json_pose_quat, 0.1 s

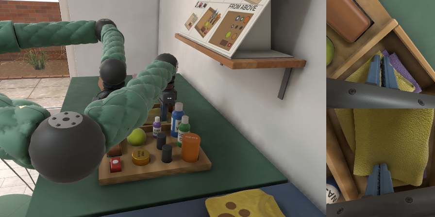R 803 -140 38, 0 0 -100, -5 100 0, 2. L 617 -173 33, -1 0 -100, -57 82 0, 5. Base. Camera 587 -893 460, 24 86 -44, 97 -25 4
{"right": {"position": [0.803, -0.140, 0.038], "rotation": [0.000, -0.024, 1.000, -0.001], "gripper": 0.002}, "left": {"position": [0.617, -0.173, 0.033], "rotation": [0.003, 0.299, -0.954, -0.001], "gripper": 0.005}, "base": [0.000, 0.000, 0.000]}

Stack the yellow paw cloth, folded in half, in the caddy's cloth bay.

{"right": {"position": [0.810, -0.139, 0.037], "rotation": [0.000, -0.055, 0.998, -0.001], "gripper": 0.006}, "left": {"position": [0.616, -0.173, 0.030], "rotation": [0.003, 0.300, -0.954, -0.001], "gripper": 0.003}}
